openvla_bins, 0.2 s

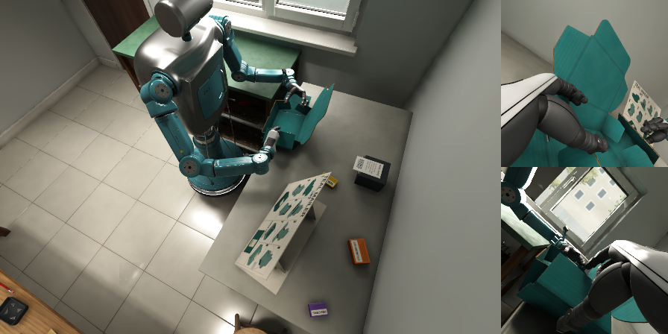R 119 -136 1164, 31 -11 94, 29 -94 -20, 63, tips 15 -6 124, 15 99 125, 6 44 74. L 225 -332 1277, -42 82 -39, -89 -30 34, 72, tips 16 -8 127, 21 -92 127, 6 -98 126. Base. Camera 1805, -6 -51 -86

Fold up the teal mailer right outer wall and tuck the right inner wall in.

128 128 128 128 128 128 165 128 128 128 128 128 128 128 128 128 129 129 128 127 128 127 185 128 127 127 128 129 128 128 129 128 128 128 128
